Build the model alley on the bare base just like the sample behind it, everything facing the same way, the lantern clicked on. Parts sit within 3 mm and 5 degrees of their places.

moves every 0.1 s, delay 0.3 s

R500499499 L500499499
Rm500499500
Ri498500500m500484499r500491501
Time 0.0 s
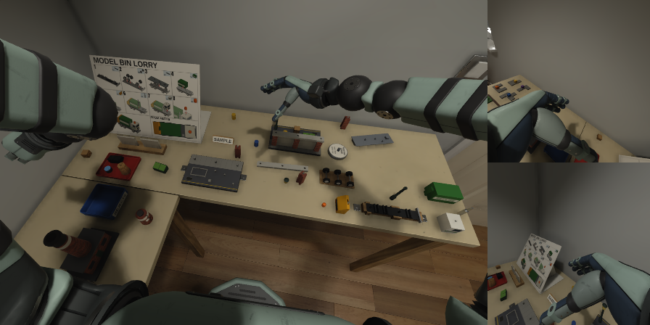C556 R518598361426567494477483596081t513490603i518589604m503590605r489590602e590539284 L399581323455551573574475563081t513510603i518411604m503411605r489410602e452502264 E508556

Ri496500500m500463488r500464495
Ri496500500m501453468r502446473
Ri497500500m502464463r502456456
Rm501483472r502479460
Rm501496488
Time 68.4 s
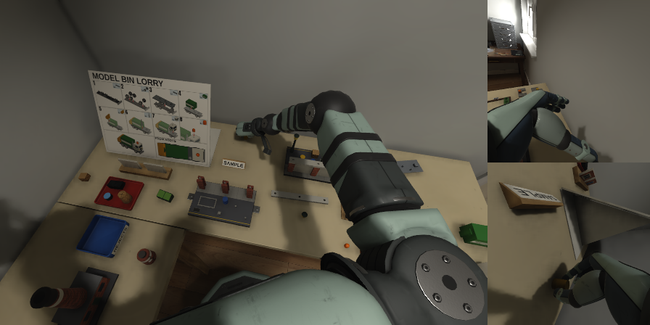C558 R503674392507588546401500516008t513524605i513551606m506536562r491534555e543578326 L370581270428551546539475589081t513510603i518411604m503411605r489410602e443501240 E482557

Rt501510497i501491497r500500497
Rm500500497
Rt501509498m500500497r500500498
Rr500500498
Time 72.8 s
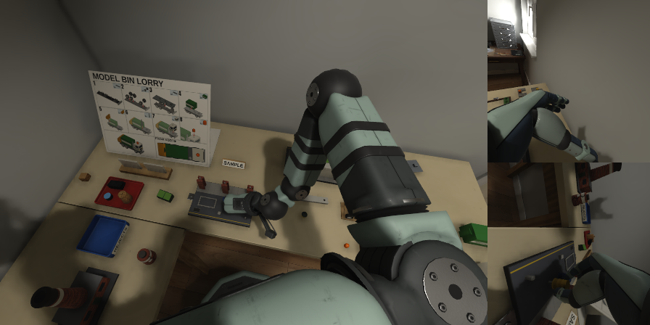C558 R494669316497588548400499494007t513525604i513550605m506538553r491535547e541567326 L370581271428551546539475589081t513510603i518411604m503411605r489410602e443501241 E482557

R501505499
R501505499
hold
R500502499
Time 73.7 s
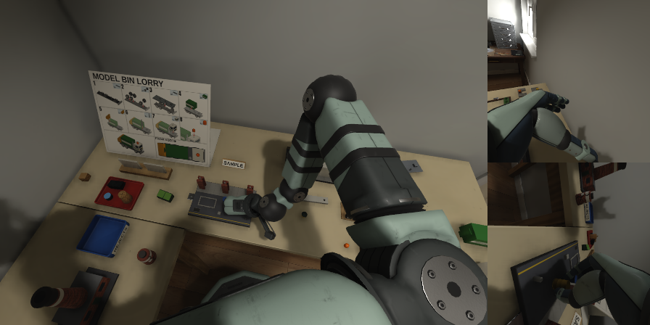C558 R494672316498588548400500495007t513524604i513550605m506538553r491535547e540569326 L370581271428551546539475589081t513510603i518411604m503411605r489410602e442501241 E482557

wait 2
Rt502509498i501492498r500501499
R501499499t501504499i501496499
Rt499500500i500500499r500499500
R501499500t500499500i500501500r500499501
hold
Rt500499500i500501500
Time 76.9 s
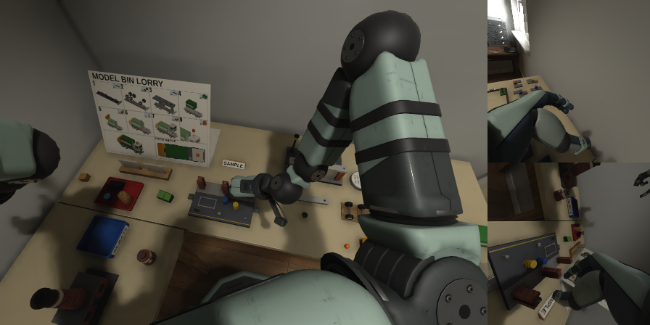C558 R505642323504588547400500508015t513520605i513559605m505536563r491534555e551534315 L378593295440558554551476582043t513490605i520436606m505432605r492466555e443508256 E482557

R543475530500516500500 L504506518494518494500t500497500m500503500
R544478531500517500500 L504506516493518494500t500492499i500505499m500506499
R546481532500517500500 L504505515493518495500t500499500i501500500m500501500
R546482531500517500500 L503506515493519496500t499500500i500499500
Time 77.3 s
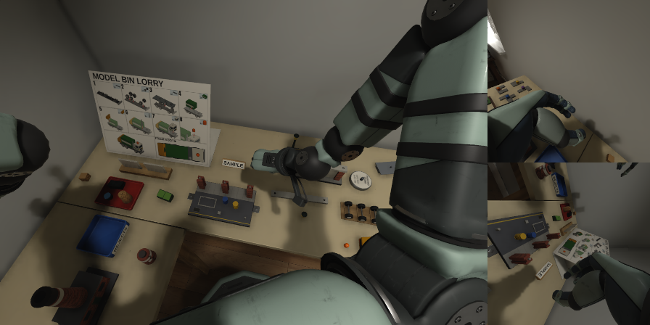C558 R520631334512588546404500527015t513520605i513559605m505536563r491534555e562520304 L380596303458566562568477570030t513482605i520441606m505439605r492466555e439508254 E482557

R546484531500517500500 L503506514492519496500t500502500m500499500
R545485532500517499500 L503506514492518496500t500501500
R545485532500517499500 L503506514492518497500
R543484530500516500500 L503506514491518498500
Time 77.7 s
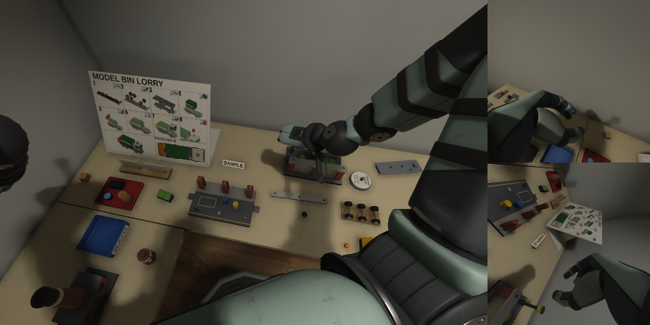C558 R542623349524588540415499552015t513520605i513559605m505536563r491534555e567515296 L383599310482576562584479550026t512480604i520441605m505441605r492466555e433507252 E482557

R534484523501513500500 L503505513491518498500
R525484516501510500500 L503505513491518499500
R513489507 L503506513492518499500
L503507513491518500500
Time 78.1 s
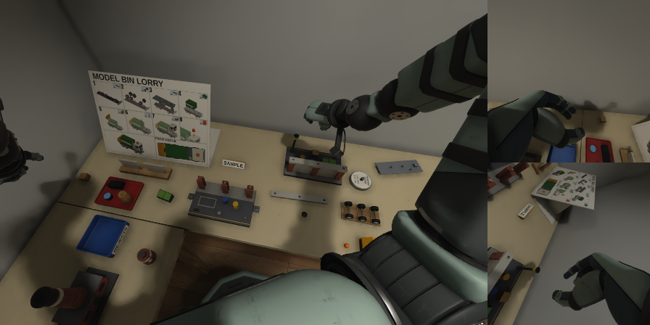C558 R558618360532589534427500568015t513520605i513559605m505536563r491534555e569513292 L385601316498583555593480532026t512480604i520441605m505442605r492466555e430508252 E482557

R499499499 L503506513491519500500
L503506513491519501500
L503506513492518501500
L504507513492518502500
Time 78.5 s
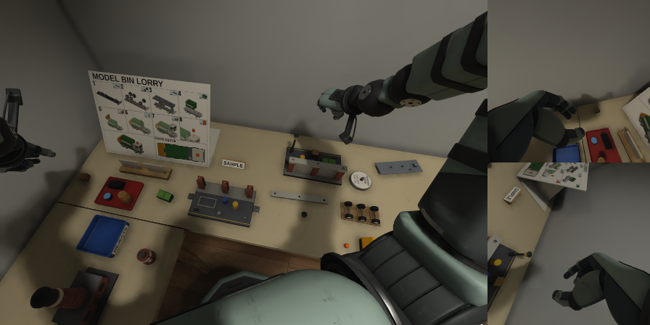C558 R563614363534588532431499573015t513520605i513559605m505536563r491534555e568512292 L387605322514590541598482506026t512480604i520441605m505442605r492466555e427511255 E482557

L504506513492518503500
L504507512492518503500
L504507512492518504500
L504507512492518504500
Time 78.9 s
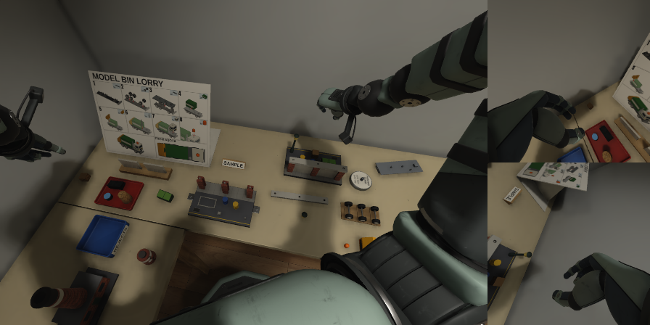C558 R563614363534588533431500573015t513520605i513559605m505536563r491534555e568512291 L389608327520595525597484483026t512480604i520441605m505442605r492466555e427514259 E482557

L504508512493518505500
L504508512493518505500
L505508512493518506500
L505508511494518506500
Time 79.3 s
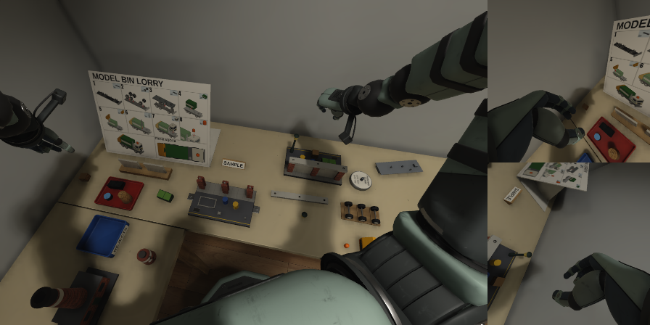C558 R563614363534588533431500573015t513520605i513559605m505536563r491534555e568512291 L390611332519597511592486463026t512480604i520441605m505442605r492466555e428517265 E482557

L505509511495518506500
L504509511495518506500
L505510511495518507500
L505510510495518508500
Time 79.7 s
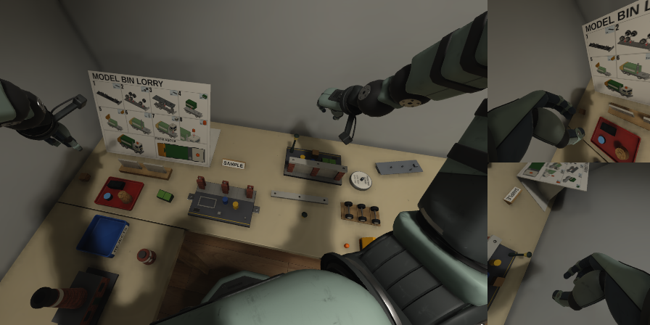C558 R563614363534588533431500573015t513520605i513559605m505536563r491534555e568512291 L392615336512599498580489441026t512480604i520441605m505442605r492466555e430521270 E482557

L505511510496518508500
L504511510497518508500
L505512510497518508500
L505513509497518508500
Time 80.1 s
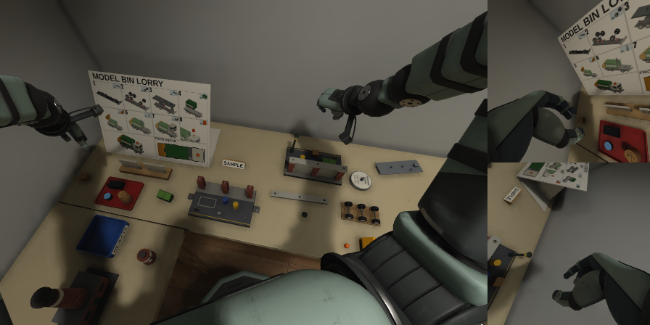C558 R563614363534588533431500573015t513520605i513559605m505536563r491534555e568512291 L394620342498599488561492421026t512480604i520441605m505442605r492466555e433526275 E482557

L505513509498518508500
L504514509499518509500
L505516509499519509500
L505517509500518509500
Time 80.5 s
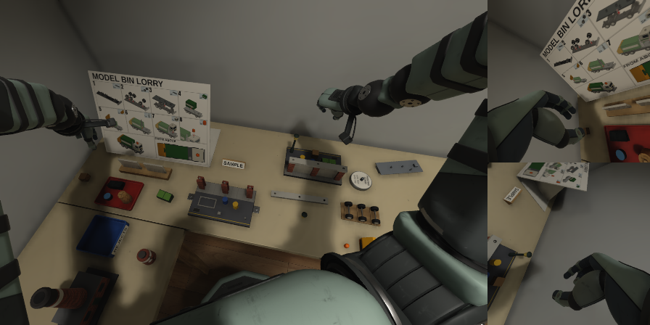C558 R563614363534588533431500573015t513520605i513559605m505536563r491534555e568512291 L395624346485598486542494409026t512480604i520441605m505442605r492466555e436530279 E482557

L504520508500518509500
L504522508501518508500
L504526508501519508500
L504531507502518508500
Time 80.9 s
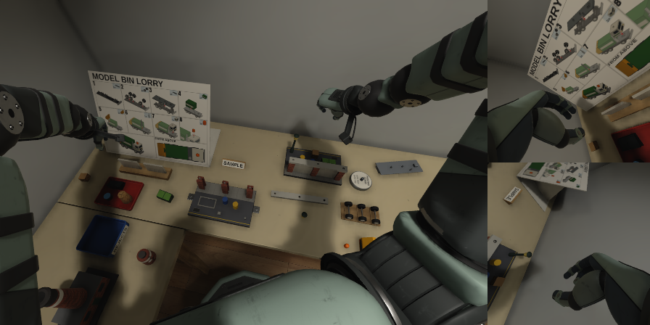C558 R563614363534588533431499573015t513520605i513559605m505536563r491534555e568512291 L397632351468594492514497401026t512480604i520441605m505442605r492466555e438537283 E482557

L504539506502516508500
L503544505502513506500
L502538503502509504500
L501526500
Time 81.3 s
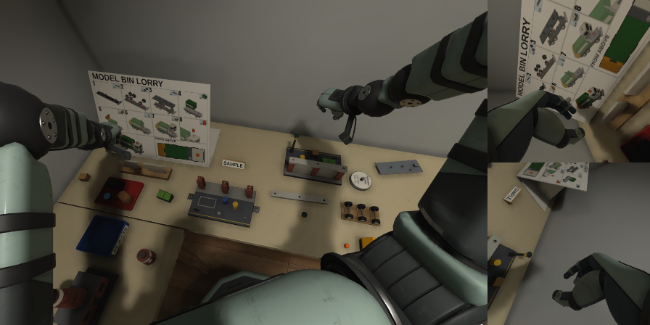C558 R563614363534588533431499573015t513520605i513559605m505536563r491534555e568512291 L398643354458591502492499400026t512480604i520441605m505442605r492466555e437547288 E482557

L500513499
hold
hold
L499500498
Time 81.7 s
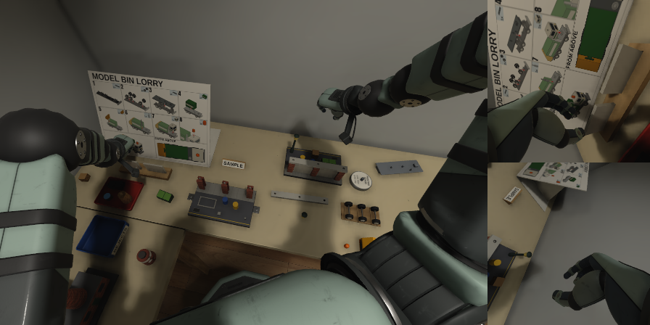C558 R563614362534588533431500573015t513520605i513559605m505536563r491534555e569512291 L399658355454588509481500402026t512480604i520441605m505442605r492466555e436557290 E482557

hold
L499500499
hold
hold
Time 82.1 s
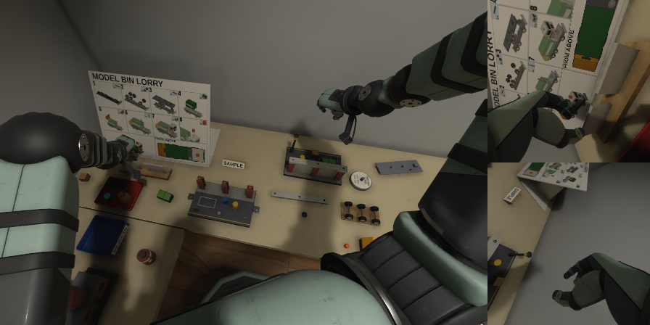C558 R563614363534588533431499573015t513520605i513559605m505536563r491534555e568512291 L399658356454588509482500402026t512480604i520441605m505442605r492466555e436558290 E482557

hold
hold
hold
R498499498 L500499497
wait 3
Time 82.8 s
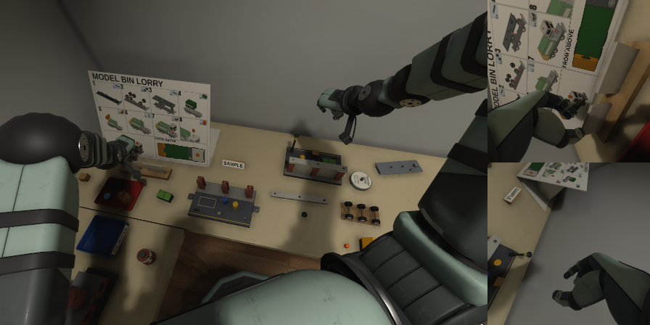C558 R562614363534588533431499573015t513520605i513559605m505536563r491534555e568512291 L399658355454588509482500402026t512480604i520441605m505442605r492466555e436558290 E482557

L499506497t500497500i500504500m500503500
L499514496t500495500i500505500m500504500
L500519496i500505500m500504500
L500516498t500496500i500505500m500504500
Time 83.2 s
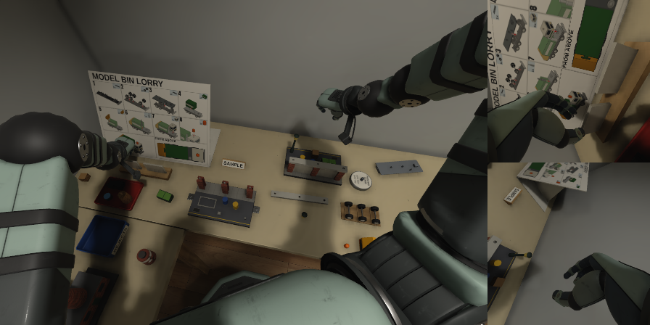C558 R562614362534588533431499573015t513520605i513559605m505536563r491534555e568512291 L399660355454588509482500402023t513478604i520443605m505443605r492466555e436558291 E482557

L500510498t500497500i500505500m500504500
Lt500496500i500505500m500504500
Lt500496500i500506500m500504500
Lt500496500i500506500m500504500
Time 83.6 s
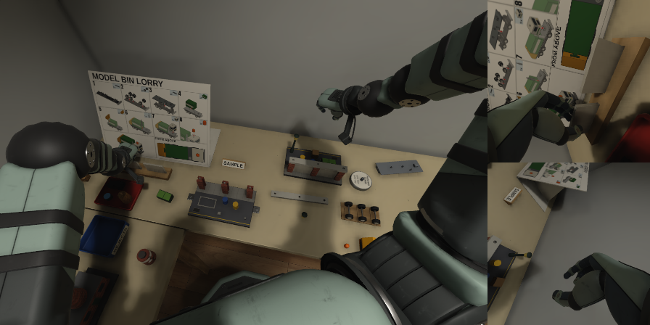C558 R562614362534588533431500573015t513520605i513559605m505536563r491534555e568512291 L399665354454588509482500402014t513474604i520448606m505447605r492466555e435563291 E482557

Lt500496500i500506500m500505500
Lt500496500m500505500
Lt500501500i500501499m500505500
Lt500498499i500503499m500501500
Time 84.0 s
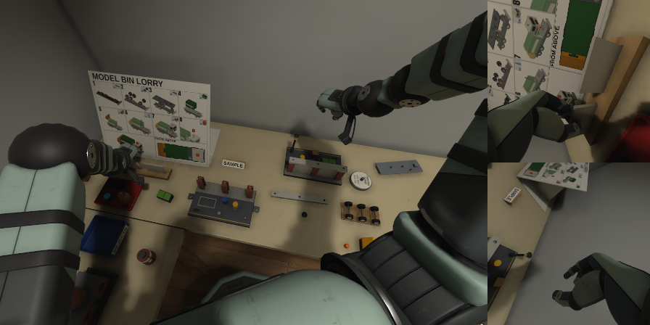C558 R562614362534588533431499573015t513520605i513559605m505536563r491534555e568512291 L399665354454588509482500402004t513470605i520454606m505453605r492466555e435563291 E482557

Lt502483493i498510496m499505496r500500499
Lt504468485i496517493m499511493r500500497
Lt506461476i494521489m499516489
Lt505463478i494522489
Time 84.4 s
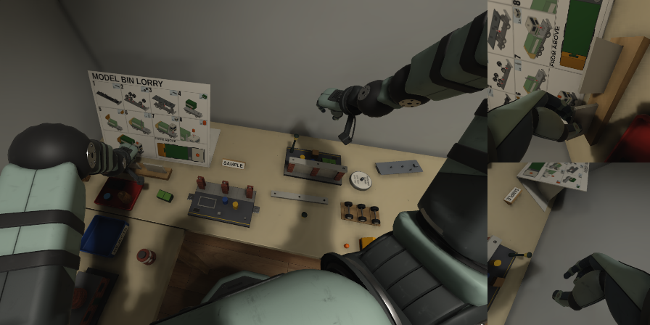C558 R562614362534588533431500573015t513520605i513559605m505536563r491534555e568512291 L399665354454588509482500402002t513470604i521455606m505455605r492466555e435563291 E482557

Li495522488r500500498
Lm499517490r500500498
Lr500500498
hold
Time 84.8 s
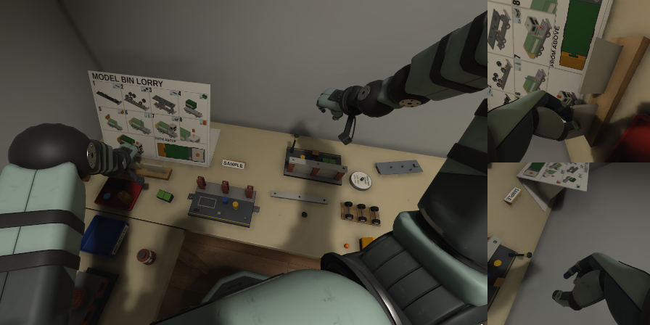C558 R562614362534588533431500573015t513520605i513559605m505536563r491534555e568512291 L399665354454588509482500402000t512468604i520456606m504455604r492466552e435563291 E482557

L499496498i494521489r500500498
L499485498
L500471497500502500500
L500459495500505500500t506464477r500499498
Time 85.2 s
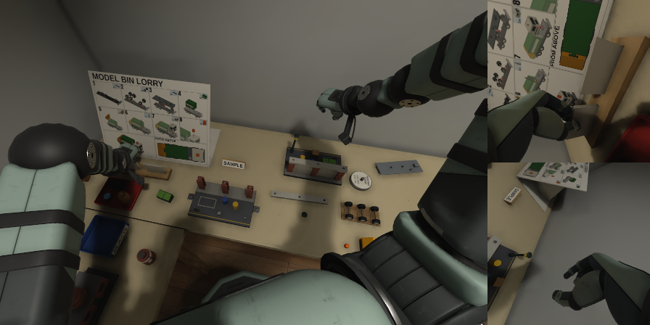C558 R562614362534588533431500573015t513520605i513559605m505536563r491534555e568512291 L399665354454588509482500402000t512468604i520456606m505456605r492466550e435563291 E482557

L501454491500509500500
L501458487500514500500
L501466484500517500500
L501474484499518499500t506465478i494522488m499517489r500499499
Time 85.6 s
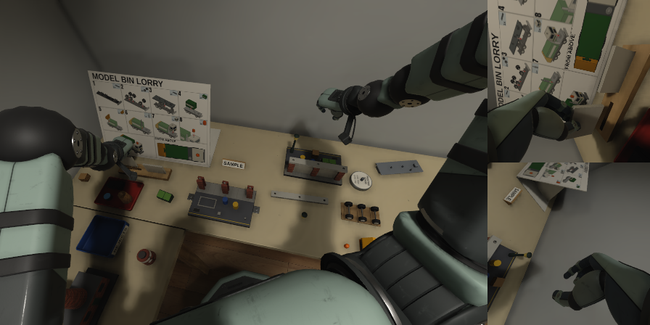C558 R562614362534588533431500573015t513520605i513559605m505536563r491534555e568512291 L399650353454588512475500403000t512468604i520456606m505455605r492465548e436550288 E482557

L501479484499519499500
L501483484500519500500
L502485484500519500500
L502487484500519499500
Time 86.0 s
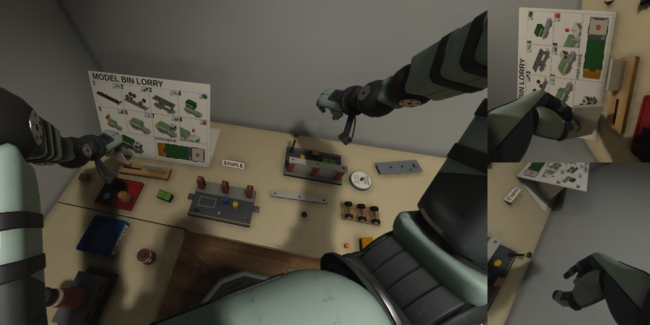C558 R562614363534588533431500573015t513520605i513559605m505536563r491534555e568512291 L400639347459588523451500413000t512468604i520456606m505455605r492465547e433540284 E482557

L502488484500519499500
L501490484500518500500
L501491485500518500500
L502492485500519500500
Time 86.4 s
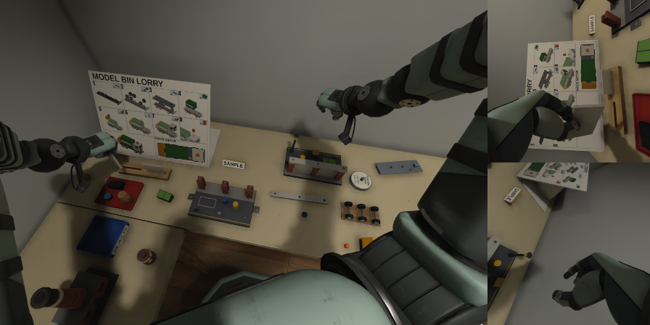C558 R562614362534588533431500573015t513520605i513559605m505536563r491534555e568512291 L401633342467588533429500429000t512468604i520456606m505455605r492464547e426538281 E482557

L502493485500519499500
L502494484500519500500
L502494484500518500500
L502494485500518500500
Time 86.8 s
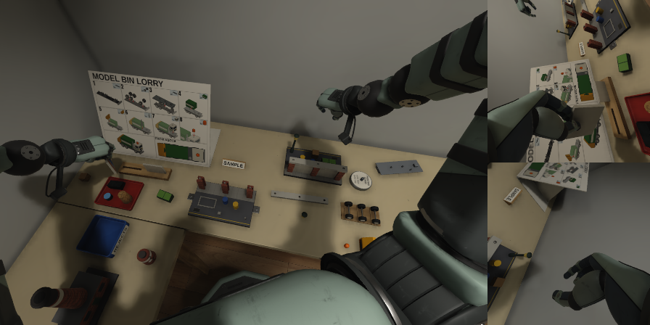C558 R562614363534588533431500573015t513520605i513559605m505536563r491534555e568512291 L402630336477588541413500451000t512468604i520456606m505455605r492464547e420538278 E482557

L502494485500518499500e481503491
L502494486500518499500e479501488
L501492487500516500500e482500489
L501492490499512500500e488500491
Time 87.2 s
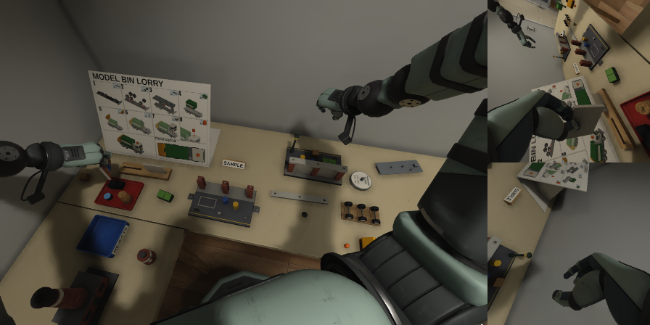C558 R562614362534588533431500573015t513520605i513559605m505536563r491534555e568512291 L403627330491588546402501478000t512468604i520456606m505455605r492464547e415539276 E482557

L501492493499508500500e492500494
L501495496500504500500
hold
hold
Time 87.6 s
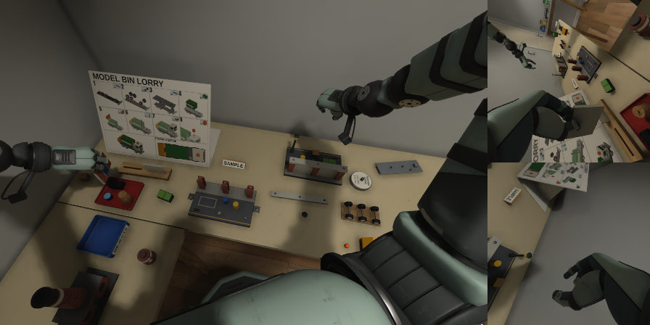C558 R562614363534588533431500573015t513520605i513559605m505536563r491534555e569512291 L404624327498588547400501493000t512468604i520456606m505455605r492464547e410538272 E482557

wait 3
L501499499
hold
hold
L501499499
hold
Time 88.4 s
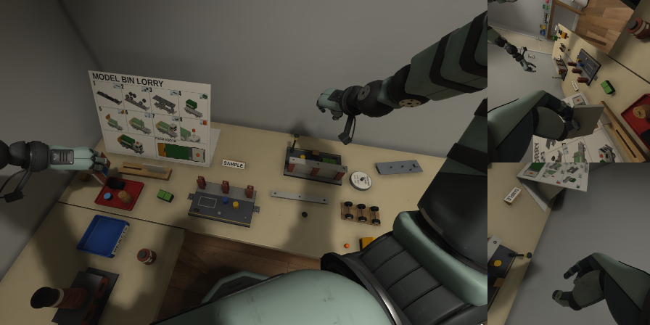C558 R562614363534588533431500573015t513520605i513559605m505536563r491534555e568512291 L404624326498588547400501494000t512468604i520456606m505455605r492464547e409538272 E482557

hold
B500499494
B499497482
B498494467
B496492452
B496490440
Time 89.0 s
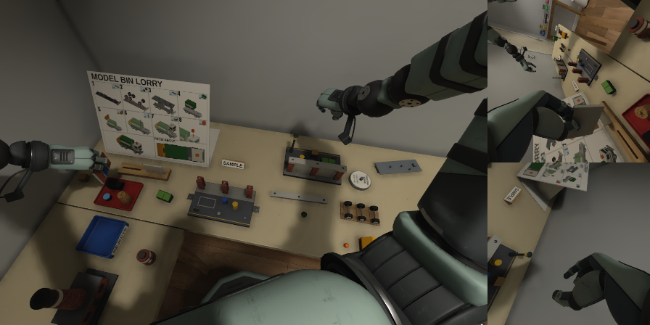C558 R563614363534588533431500573015t513520605i513559605m505536563r491534555e569512291 L404624327498588547400501494000t512468604i520456606m505455605r492464547e410538272 E482557

B495488431
Lm498518488r500499500 B495487426
B494487423
B494488424
